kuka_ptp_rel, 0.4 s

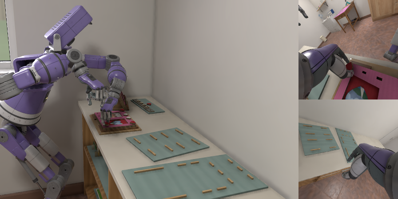R joints 128 94 -74 135 75 -89 58, 401 -360 252, 0 0 -100, 94 -34 0, 27, tips 15 18 125, 15 76 126, 6 43 74, -10 40 66. L joints 117 23 -104 103 108 -44 -41, 396 -79 56, 0 -2 -100, 32 95 -2, 16, tips 16 -26 124, 15 -70 126, 6 -44 73, -10 -40 64. Torso joints 382. Base. Camera 670 -1621 661, -2 96 -29, 100 4 4

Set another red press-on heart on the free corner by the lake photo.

R: GRIP(27.4)
L: PTP_REL {A1 -0.88, A2 0.91, A3 -0.08, A4 0.67, A5 -0.82, A6 1.62, A7 0.17}
L: GRIP(15.4)
